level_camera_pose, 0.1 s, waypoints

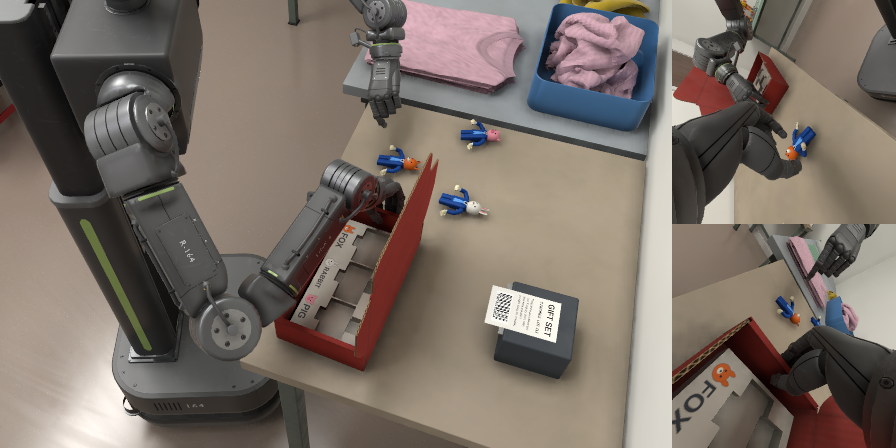R 83 931 757, 25 97 -9, 36 -1 93, 6, tips 13 29 104, 17 46 106, 3 48 105, -11 47 102, -24 44 91. L 104 889 987, 30 95 -11, 34 0 94, 22, tips 12 -15 104, 12 -63 105, 5 -36 62, -8 -34 56, -18 -33 50. Base. Camera 1760, 0 79 62, 100 0 0
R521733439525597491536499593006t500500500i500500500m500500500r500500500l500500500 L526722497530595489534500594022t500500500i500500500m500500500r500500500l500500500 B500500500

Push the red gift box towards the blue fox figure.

R522733444525596491536499593000t501511497i500492497 L526722497530595488533501594023t499500500r500500499l500500499 B500500499
